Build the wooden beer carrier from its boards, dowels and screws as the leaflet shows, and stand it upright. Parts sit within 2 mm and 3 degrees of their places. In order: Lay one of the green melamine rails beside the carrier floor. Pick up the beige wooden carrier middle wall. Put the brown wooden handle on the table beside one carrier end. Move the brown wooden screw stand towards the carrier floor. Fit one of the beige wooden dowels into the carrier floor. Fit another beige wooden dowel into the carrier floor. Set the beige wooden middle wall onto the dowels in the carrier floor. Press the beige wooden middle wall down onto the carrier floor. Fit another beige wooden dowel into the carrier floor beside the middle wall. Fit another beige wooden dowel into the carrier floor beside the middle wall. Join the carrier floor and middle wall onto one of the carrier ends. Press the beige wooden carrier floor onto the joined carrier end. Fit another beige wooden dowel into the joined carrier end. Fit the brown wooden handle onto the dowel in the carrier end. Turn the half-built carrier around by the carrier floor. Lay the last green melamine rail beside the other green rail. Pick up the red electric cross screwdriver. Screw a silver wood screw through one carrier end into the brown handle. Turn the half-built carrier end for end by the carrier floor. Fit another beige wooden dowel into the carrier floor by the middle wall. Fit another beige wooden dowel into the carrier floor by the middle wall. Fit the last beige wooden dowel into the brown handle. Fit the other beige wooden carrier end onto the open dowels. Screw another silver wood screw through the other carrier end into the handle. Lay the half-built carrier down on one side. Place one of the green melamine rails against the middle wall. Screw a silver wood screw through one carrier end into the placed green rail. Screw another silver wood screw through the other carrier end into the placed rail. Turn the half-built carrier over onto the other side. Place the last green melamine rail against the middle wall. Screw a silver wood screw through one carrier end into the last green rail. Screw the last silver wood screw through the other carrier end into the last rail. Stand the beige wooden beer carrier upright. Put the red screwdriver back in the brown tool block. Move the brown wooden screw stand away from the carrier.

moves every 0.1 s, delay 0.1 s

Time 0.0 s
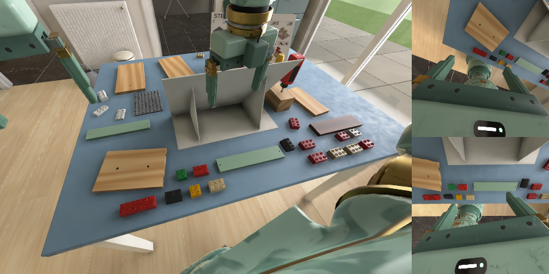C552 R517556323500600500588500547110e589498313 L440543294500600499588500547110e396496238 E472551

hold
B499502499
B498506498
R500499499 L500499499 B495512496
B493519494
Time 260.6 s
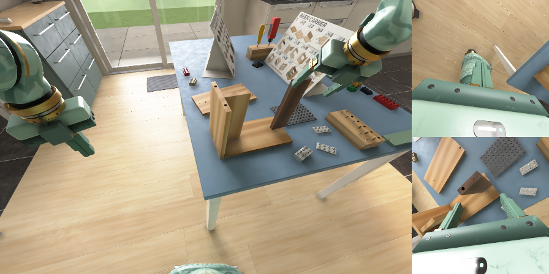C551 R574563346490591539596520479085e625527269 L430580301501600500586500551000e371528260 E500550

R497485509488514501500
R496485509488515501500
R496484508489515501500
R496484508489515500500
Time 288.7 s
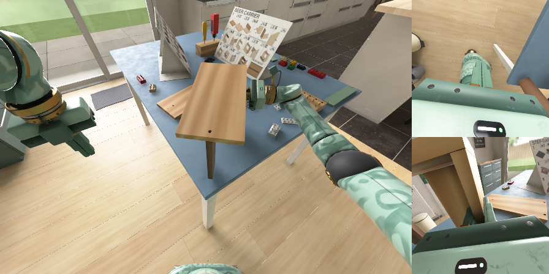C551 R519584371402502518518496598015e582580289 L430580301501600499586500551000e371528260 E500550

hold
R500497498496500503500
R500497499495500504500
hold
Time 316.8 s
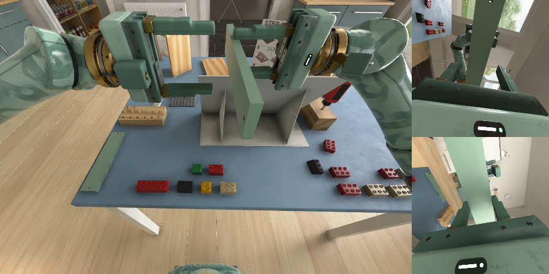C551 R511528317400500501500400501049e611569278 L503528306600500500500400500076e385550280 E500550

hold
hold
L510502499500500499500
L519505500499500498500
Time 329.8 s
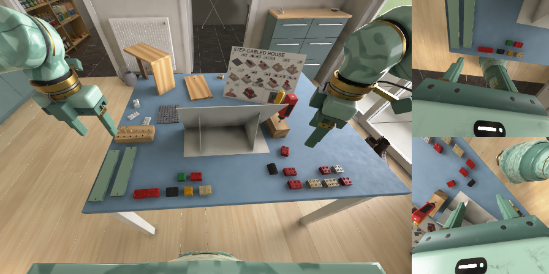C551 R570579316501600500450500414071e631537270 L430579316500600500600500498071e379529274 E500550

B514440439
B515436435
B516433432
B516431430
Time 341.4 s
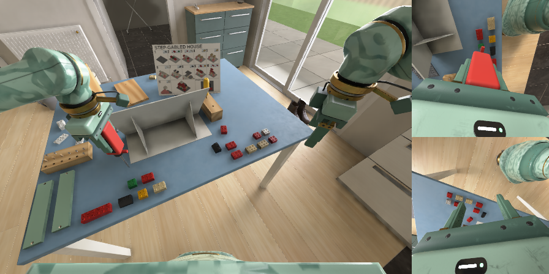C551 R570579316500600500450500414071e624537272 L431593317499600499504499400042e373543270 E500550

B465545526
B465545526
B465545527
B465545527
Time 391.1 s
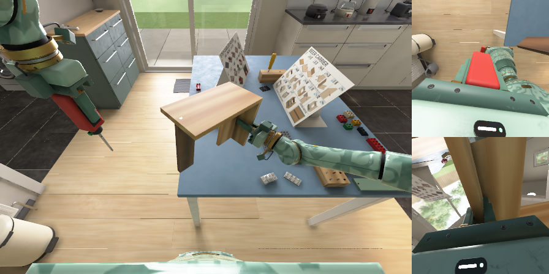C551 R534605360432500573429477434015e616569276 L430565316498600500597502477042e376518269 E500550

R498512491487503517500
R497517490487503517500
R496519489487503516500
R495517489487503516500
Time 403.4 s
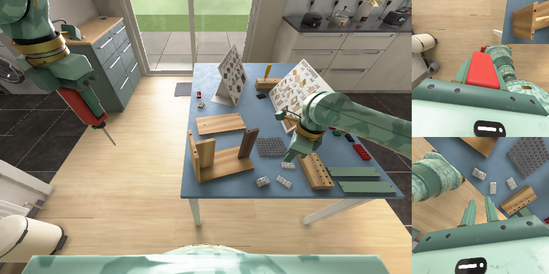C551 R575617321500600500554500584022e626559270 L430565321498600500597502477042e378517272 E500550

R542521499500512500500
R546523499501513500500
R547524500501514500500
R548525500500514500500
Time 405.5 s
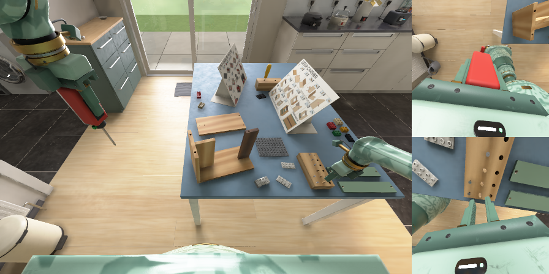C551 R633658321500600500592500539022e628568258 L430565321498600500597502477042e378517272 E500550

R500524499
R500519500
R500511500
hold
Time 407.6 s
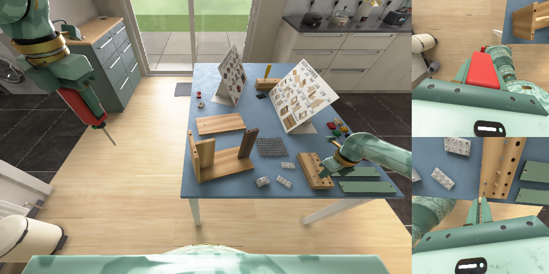C551 R618651322501600500596499529006e630565257 L430565321498600500597502477042e378517273 E500550

R446481503499510501500
R446481503500510500500
R445481503500510500500
R445482503500510501500
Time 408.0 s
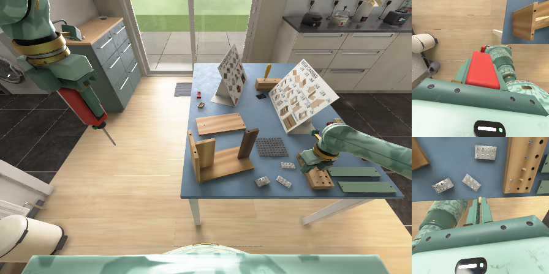C551 R598644324501600500599499516006e628565261 L430565321498600500597502477042e378517273 E500550

R446482503500510501500
R447481503500510500500
R447481503499510500500
R446481503499510501500
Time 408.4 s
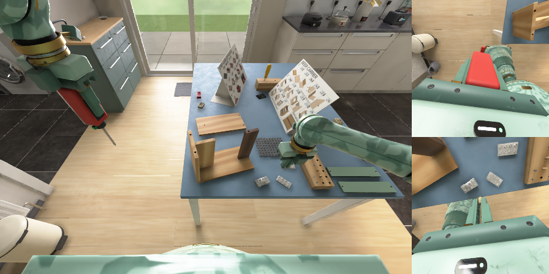C551 R575636325500600500600500502006e623567270 L430565321498600500597502477042e378517273 E500550

R446481503500510501500
R447481503500510500500
R447481503500510500500
R447481503500510500500
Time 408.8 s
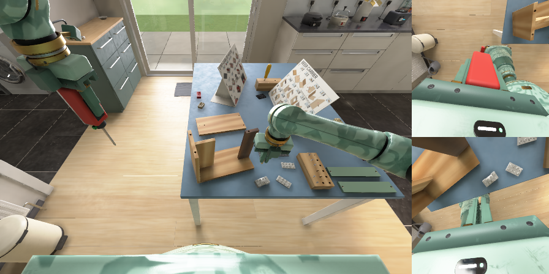C551 R553628326500600499599500487006e613568282 L430565321498600500597502477042e378517273 E500550

R447481503500510501500
R447481503500510501500
R447481503500510501500
R446481503500510501500
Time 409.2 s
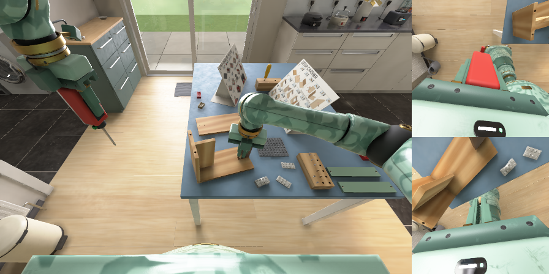C551 R530620328500600499596500473006e598565295 L430565321498600500597502477042e378517273 E500550

R447481503500510500500
R447480503501510500500
R447481503501510501500
R448485502501510501500e452490509
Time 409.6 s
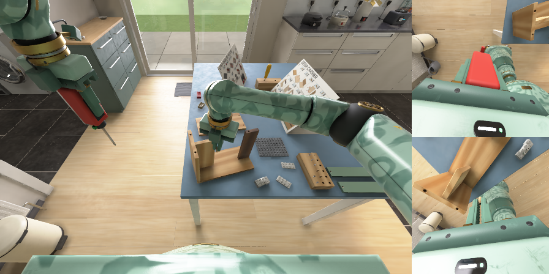C551 R505611330500600499590499457006e573557306 L430565321498600500597502477042e378517273 E500550

R452491502500509501500e454495505
R468505501500506501500e469505500
R486518501
R497516500
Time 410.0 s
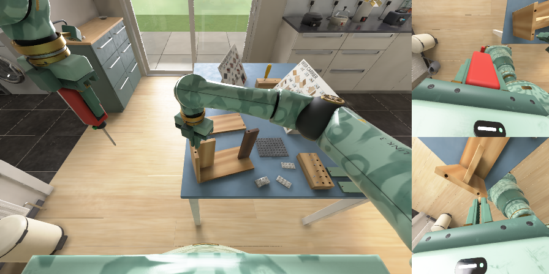C551 R491613330500600499586499449006e560558306 L430565321498600500597502477042e378517273 E500550

hold
R501500499501500500500
hold
hold
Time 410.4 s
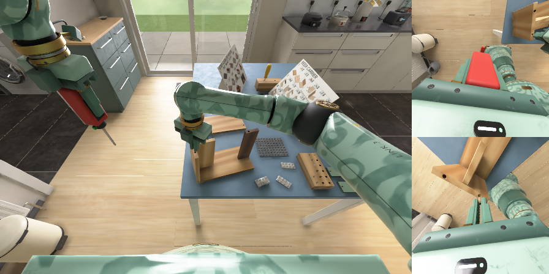C551 R490615330500600500586500449006e559559306 L430565321498600500597502477042e378517273 E500550

R501503501499500500500
R501506502497500501500
R500506501
R500505500
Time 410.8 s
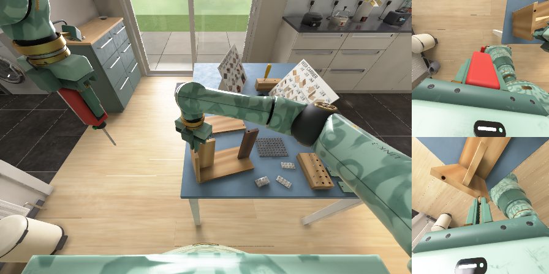C551 R491617331499600497586499449006e559560306 L430565321498600500597502477042e378517272 E500550

R500505500
R500505499
hold
R501504500
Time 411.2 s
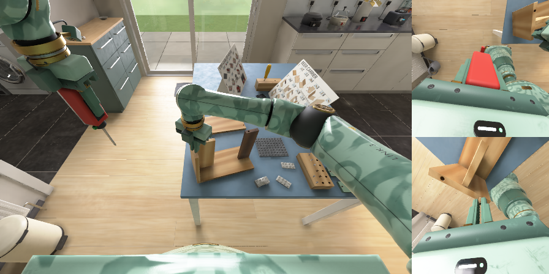C551 R490618331499600497586500449006e558561306 L430565321498600500597502477042e378517273 E500550

R501503500
hold
hold
R500502500500500500510
hold
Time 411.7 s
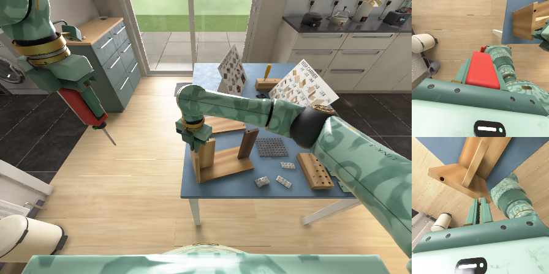C551 R490618331499600497586500449006e559561306 L430565321498600500597502477042e378517273 E500550

hold
hold
R501498499
R501491499
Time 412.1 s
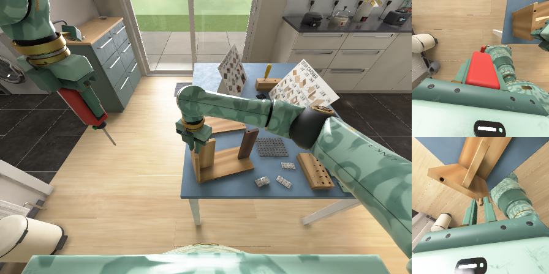C551 R490619331499600497586499449016e559562305 L430565321498600500597502477042e378517272 E500550

R500484500
R500488499
R500495499
hold
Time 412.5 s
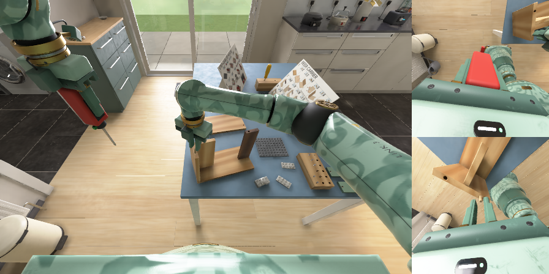C551 R490615331499600497586500449016e559559306 L430565321498600500597502477042e378517272 E500550

hold
R500500500500500500484
hold
hold
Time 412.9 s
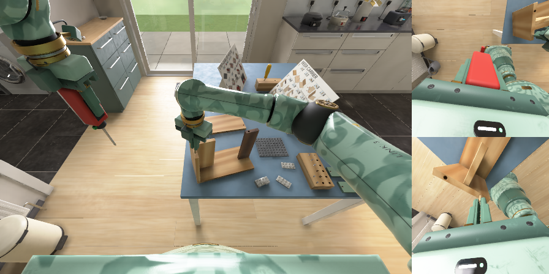C551 R490615331499600497586500449000e559559306 L430565321498600500597502477042e378517273 E500550

R501499499
hold
hold
R500501499
R500507499
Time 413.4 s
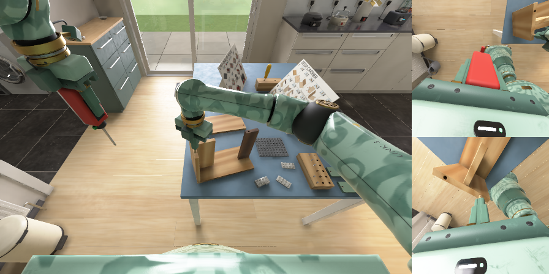C551 R491614331499600497586500449000e559559306 L430565321498600500597502477042e378517273 E500550

R500513499
R500513500
R501514500 L500499500
R501516500
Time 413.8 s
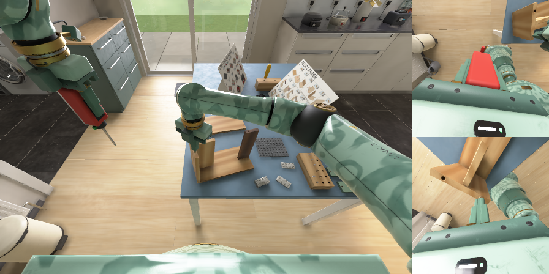C551 R490617332498600497586500449000e558561306 L430565321498600500597502477042e378517273 E500550

R501519500
R501521500
R501522500
hold
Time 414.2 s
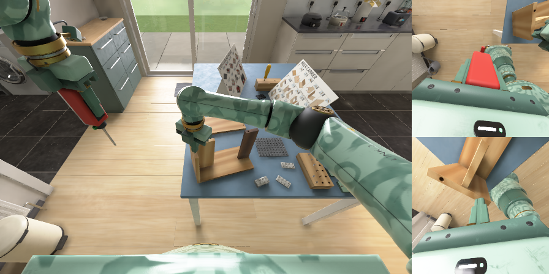C550 R490620332498600497586500449000e558562306 L430565322498600501597502477042e378517274 E500550

hold
hold
R501522500
R501524500
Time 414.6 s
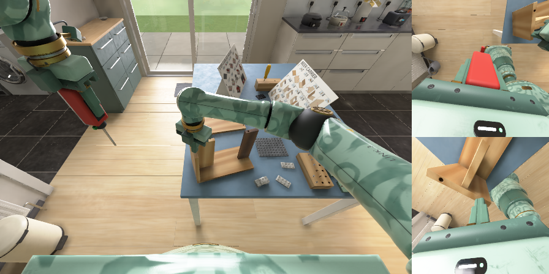C550 R490620332498600497586500449000e558563306 L430565322498600500597502477042e378517274 E500550

R501517500
R499501502500500500510
R499501502500500500505
hold
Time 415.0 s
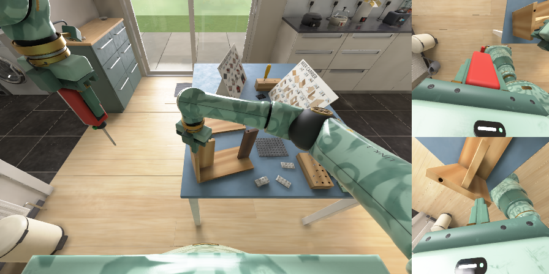C551 R490620332498600497586500449000e558562306 L430565321498600500597502477042e378517273 E500550

hold
hold
R502488499
R507478500 L500500500
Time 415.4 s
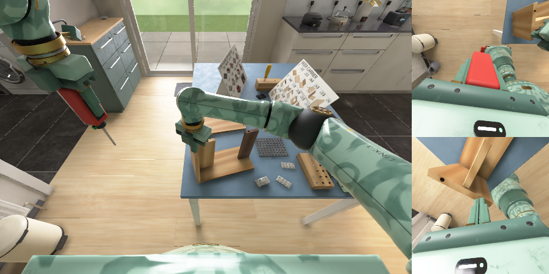C551 R490620331498600497586500449000e558561306 L430565321498600500597502477042e378517273 E500550

R524482500500497500500
R542495499500495500500
R552506498500495500500
R554512498500495500500
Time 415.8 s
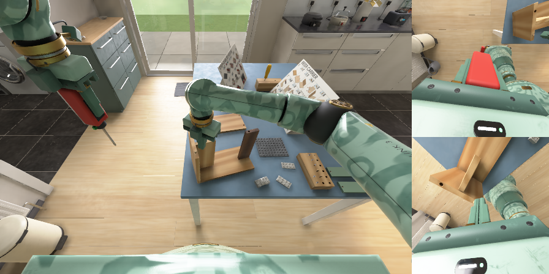C551 R499614331498600498588500452000e568559306 L430566321499600500597501477042e378517273 E500550

R554515498500494500500e546513485
R553515498500494499500e543513482
R553514498500494499500
R553514498500494499500
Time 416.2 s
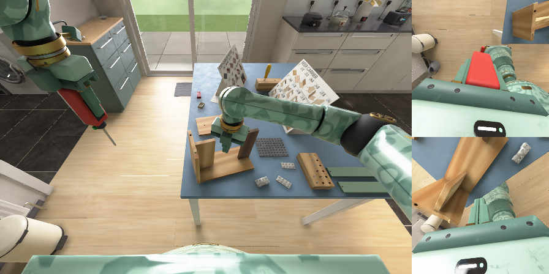C551 R522620331498600498591501459000e588563300 L430566321498600500597502477042e378517272 E500550

R554514499500494500500
R553515498500495500500
R553515498500495499500
R553514498500494499500
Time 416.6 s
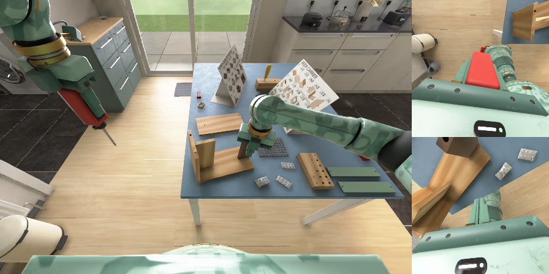C551 R547627330498600498595501468000e608566287 L430566321498600500597502477042e378517272 E500550

R553514499500494500500
R553514499500494500500
R553514498500494499500
R553514498500495499500
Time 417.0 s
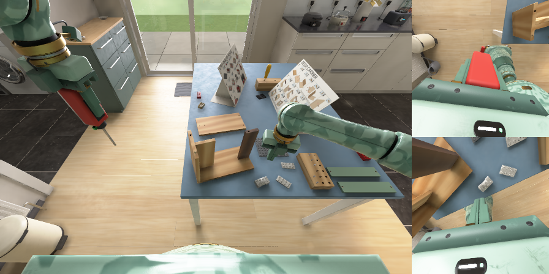C551 R566632330498600498597501476000e616566279 L430566321498600500597502477042e378517273 E500550

R553514498501495499500
R553514499501494500500
R553514499500494500500
R553514499500494499500
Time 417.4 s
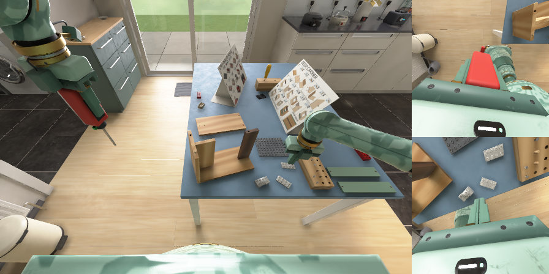C551 R589639330499600499599501484000e624565269 L430566321498600500597502477042e378517273 E500550

R552514498501494499500
R553514498501495500500
R553513498501495500500
R552514498500494499500
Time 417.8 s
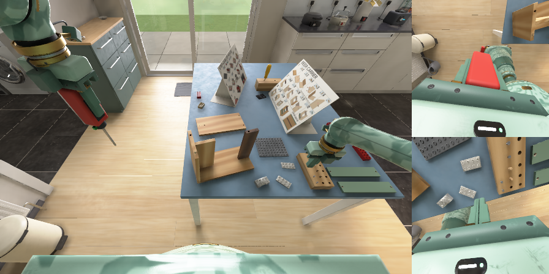C551 R614646329499600499600501492000e628565263 L430566321498600500597502477042e378517273 E500550

R548519499500494499500
R540524499501495499500
R524527499
R510526499
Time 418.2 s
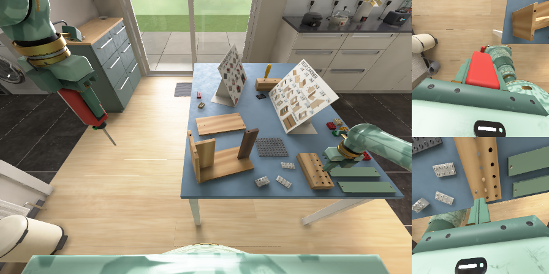C551 R631653329499600499600501500000e626567263 L430566321498600500597502477042e378517273 E500550

R501516500
hold
R499500500
hold
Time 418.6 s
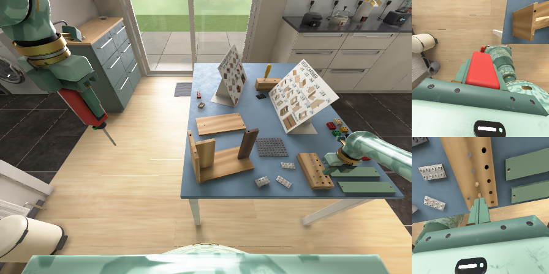C551 R634660329500600500600500500000e623571265 L430566321498600500597502477042e378517272 E500550

hold
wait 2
R499500501
hold
hold
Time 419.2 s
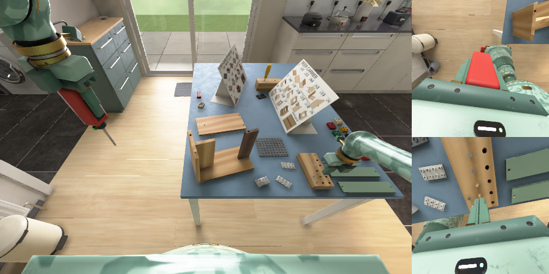C551 R633660329500600500600500500000e623571266 L430566321498600500597502477042e378517273 E500550

hold
R500499499500500500522
hold
hold
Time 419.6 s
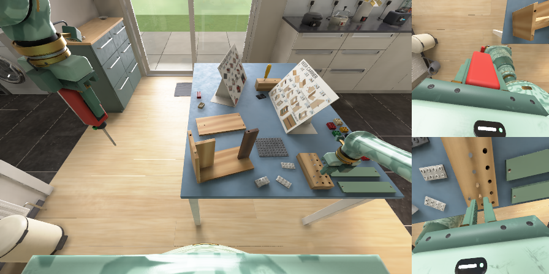C551 R633660329500600500600500500022e623571265 L430566321498600500597502477042e378517273 E500550

hold
R500505500
R500515500
R500521500
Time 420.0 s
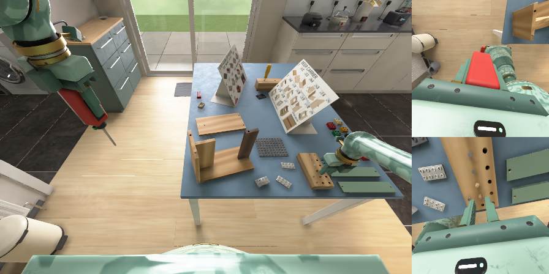C551 R633663329500600500600500500022e622573267 L430566321498600500597502477042e378517273 E500550

R500520500
R500514499500500500500
hold
hold
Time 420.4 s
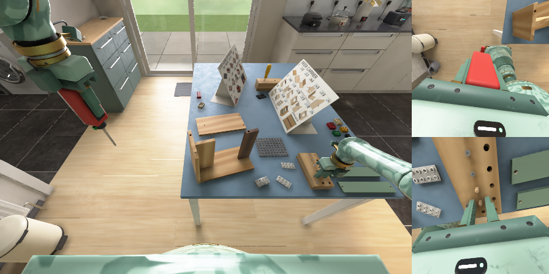C551 R633669329500600499600500500022e618577269 L430566321498600500597502477042e378517272 E500550

hold
hold
hold
R500500500500500500478
hold
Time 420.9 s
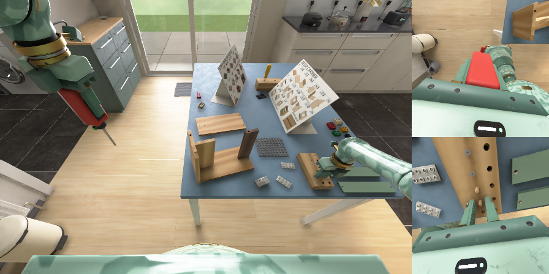C551 R633669329500600500600500500019e618577269 L430566321498600500597502477042e378517273 E500550

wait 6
R501500499
hold
hold
R500487499
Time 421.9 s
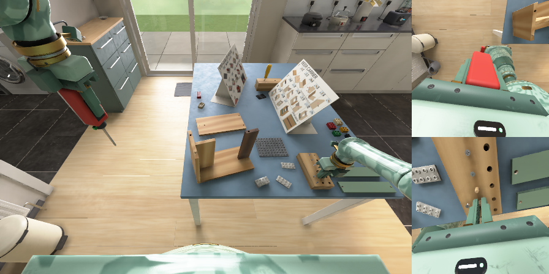C551 R633669329500600500600500500006e618577269 L430566321498600500597502477042e378517273 E500550

R499473500
R494459501500501500500
R488453501500502501500
R479450503500504501500
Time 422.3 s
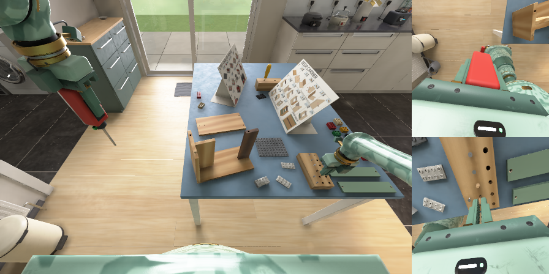C551 R632657329500600500600500499006e625569264 L430566321498600500597502477042e378517273 E500550

R470453504499505501500
R461462506499507501500
R453472508500509501500
R447480509500510500500
